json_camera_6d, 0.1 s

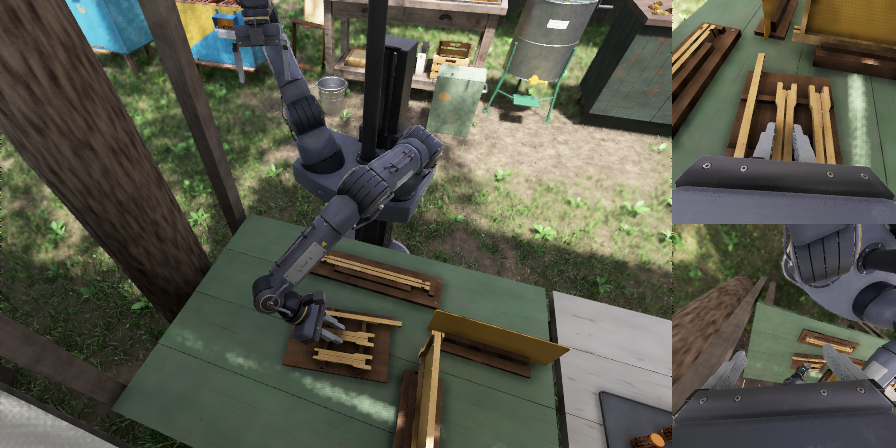R -193 -400 885, 4 85 52, 100 -6 3, 110. L 5 280 834, 71 55 44, -17 74 -65, 24. Base. Camera 845, -2 -66 -75
{"right": {"position": [-0.193, -0.400, 0.885], "rotation": [-0.062, -0.518, 0.853, 0.997, -0.065, 0.033], "gripper": 0.110}, "left": {"position": [0.005, 0.280, 0.834], "rotation": [0.684, -0.384, -0.621, -0.170, 0.743, -0.647], "gripper": 0.024}, "base": [0.000, 0.000, 0.000]}

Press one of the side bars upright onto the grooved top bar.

{"right": {"position": [-0.193, -0.400, 0.885], "rotation": [-0.062, -0.518, 0.853, 0.997, -0.065, 0.033], "gripper": 0.110}, "left": {"position": [0.005, 0.276, 0.829], "rotation": [0.684, -0.384, -0.621, -0.170, 0.743, -0.647], "gripper": 0.000}, "base": [0.000, 0.000, 0.000]}
